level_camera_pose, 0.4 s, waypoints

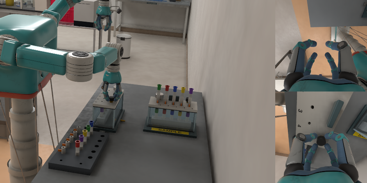R -71 587 1448, 1 100 -1, 81 -1 -58, 32, tips 0 -23 123, 22 0 123, 0 23 123, -23 0 123. L -167 386 1988, -1 100 0, 59 0 -81, 36, tips 0 25 123, 25 0 123, 0 -25 123, -25 0 123. Base. Camera 1555, 3 36 93, 100 -8 0
R482647612501600499581499442032t500500500i500500500m500500500r500500500 L458596747499600500559500419036t500500500i500500500m500500500r500500500 B500500500

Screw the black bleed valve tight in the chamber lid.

R482647612501600499594499466032r501500500
